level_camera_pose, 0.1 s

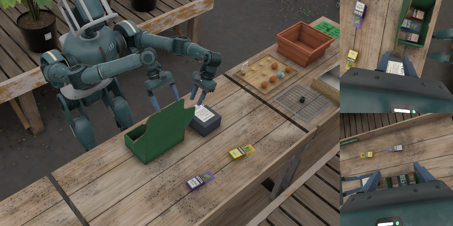R 17 1053 1080, 38 82 -43, -76 1 -65, 90. L 147 1153 1210, -29 92 -25, -65 0 76, 36. Base. Camera 1382, 2 72 70, 100 -2 0
R504763520538582457424501435090 L537788552471592475435500576036 B500500500

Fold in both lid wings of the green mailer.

R505764520 L537789552
